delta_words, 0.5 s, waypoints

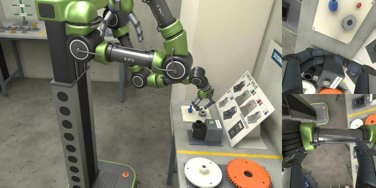R -63 312 904, 0 100 0, 98 0 -20, 126, tips 0 -75 146, 12 74 147, -12 74 147. L 378 835 1176, -3 100 -1, 97 3 25, 22, tips 0 20 129, 12 -19 131, -12 -19 131. Base. Camera 1802, 2 53 85, 100 -3 0

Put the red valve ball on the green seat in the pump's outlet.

R away 1t500500500 L right 49 down 44 away 163 tipaway 1 ccw 3 tipright 2 open 1t500499500i500500500m500500500 B500500500
